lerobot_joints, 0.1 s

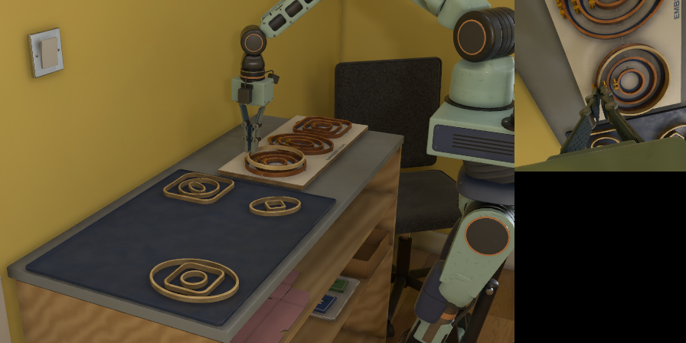R joints 29 63 41 85 -50 49 -60, 601 -26 61, 2 0 -100, -100 1 -2, 5. Torso joints 433. Base. Camera -189 1521 693, 41 -83 -38, -89 -45 0
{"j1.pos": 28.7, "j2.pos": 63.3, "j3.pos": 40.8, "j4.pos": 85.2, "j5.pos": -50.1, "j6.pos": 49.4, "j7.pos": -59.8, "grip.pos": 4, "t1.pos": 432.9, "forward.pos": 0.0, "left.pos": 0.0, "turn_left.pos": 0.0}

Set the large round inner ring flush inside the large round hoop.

{"j1.pos": 28.8, "j2.pos": 64.1, "j3.pos": 40.8, "j4.pos": 84.7, "j5.pos": -50.1, "j6.pos": 49.0, "j7.pos": -60.3, "grip.pos": 0, "t1.pos": 432.9, "forward.pos": 0.0, "left.pos": 0.0, "turn_left.pos": 0.0}
